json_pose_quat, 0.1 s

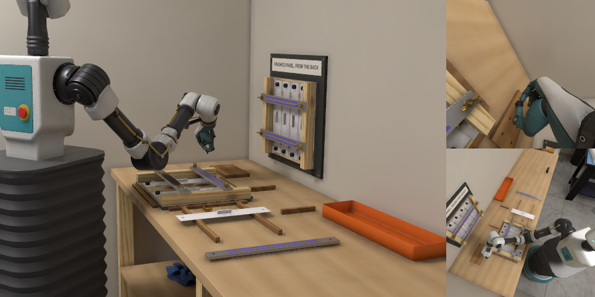R 617 -243 97, 32 -19 -93, 52 85 0, 4, tips 18 33 106, 18 59 108, 7 44 65, -10 42 58, -21 41 53. Base. Camera -1275 -1354 509, 86 48 -18, 49 -87 1
{"arm": {"position": [0.617, -0.243, 0.097], "rotation": [0.183, 0.266, 0.945, -0.051], "gripper": 0.004, "thumb": [0.018, 0.033, 0.106], "index": [0.018, 0.059, 0.108], "middle": [0.007, 0.044, 0.065], "ring": [-0.010, 0.042, 0.058], "little": [-0.021, 0.041, 0.053]}, "base": [0.000, 0.000, 0.000]}

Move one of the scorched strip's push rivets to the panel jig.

{"arm": {"position": [0.618, -0.243, 0.096], "gripper": 0.001, "thumb": [0.017, 0.034, 0.105], "index": [0.019, 0.056, 0.107], "middle": [0.007, 0.044, 0.066], "ring": [-0.010, 0.042, 0.059]}}
